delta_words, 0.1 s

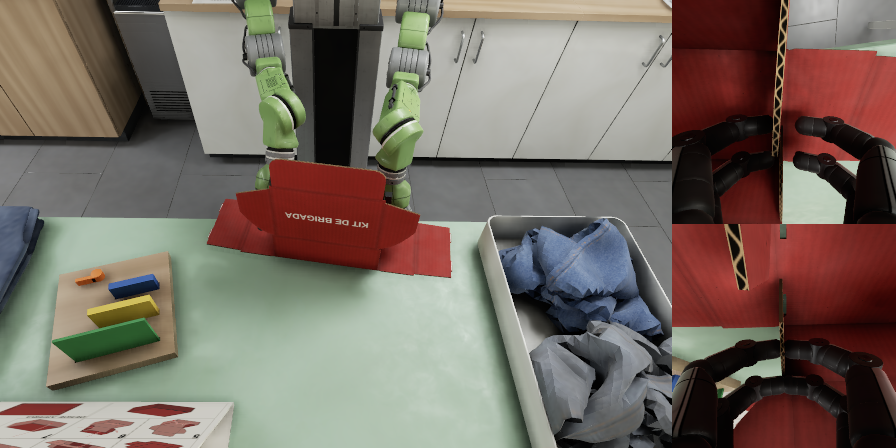R -112 725 556, -7 83 -55, 99 -1 -14, 0, tips 19 -8 130, 18 6 130, -18 5 129, -18 -5 130. L 124 753 582, -3 98 -20, 99 0 -15, 16, tips 18 17 131, 18 -16 131, -18 -16 130, -18 16 130. Base. Camera 1590, 2 78 62, 100 -3 0

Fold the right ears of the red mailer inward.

R down 10 away 2 tipaway 1t500514490i500479484m500480486r500521486 L left 1 down 2 near 1 tipaway 0 close 7t500497500i500505500m500505500r500495500 B500500500
